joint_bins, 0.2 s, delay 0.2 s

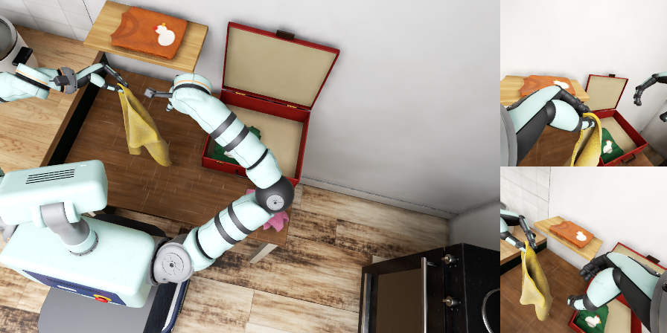R joints 131 72 -69 100 141 -98 98, 444 -97 1289, -12 37 -92, 99 10 -9, 39, tips 12 14 104, 18 65 105, 3 65 105. L joints 98 74 -44 120 105 -62 120, 458 46 1264, -1 -86 -51, -100 1 0, 0, tips 13 -32 105, 19 -45 106, 3 -42 105. Torso joints 210. Base. Camera -7 -322 2036, 40 -2 -92, 23 -97 12

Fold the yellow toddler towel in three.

106 149 136 148 113 161 121 124 128 128 128 128 128 128 128 128 128 131 129 129 123 136 123 122 0 128 128 128 128 128 128 128 128 128 128 128 128 128
